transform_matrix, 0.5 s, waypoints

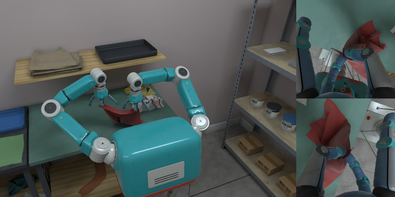R 343 0 978, 12 -6 -99, -87 47 -13, 0, tips 0 -8 120, 80 0 120, 0 6 119, -75 0 122. L 412 186 1012, 17 -6 -98, 94 -30 18, 0, tips 0 6 120, 75 0 122, 0 -6 120, -85 0 118. Base. Camera -824 368 1858, 78 -30 -55, -35 -94 0
right matrix: -0.475 -0.872 0.117 0.343 -0.880 0.472 -0.057 0.000 -0.006 -0.130 -0.991 0.978; gripper: 0.000; thumb: 0.000 -0.008 0.120; index: 0.080 0.000 0.120; middle: 0.000 0.006 0.119; ring: -0.075 0.000 0.122
left matrix: 0.305 0.937 0.171 0.412 0.952 -0.300 -0.057 0.186 -0.002 0.180 -0.984 1.012; gripper: 0.000; thumb: 0.000 0.006 0.120; index: 0.075 0.000 0.122; middle: 0.000 -0.006 0.120; ring: -0.085 0.000 0.118
base: 0.000 0.000 0.000

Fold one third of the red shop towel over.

right matrix: -0.242 -0.949 0.204 0.341 -0.970 0.237 -0.046 -0.011 -0.005 -0.209 -0.978 1.044; thumb: 0.000 0.002 0.114; index: 0.084 0.000 0.117; middle: 0.000 -0.008 0.110
left matrix: 0.201 0.950 0.240 0.364 0.980 -0.194 -0.050 0.191 0.000 0.246 -0.969 1.069; thumb: 0.000 -0.004 0.113; middle: 0.000 0.010 0.109; ring: -0.086 0.000 0.117
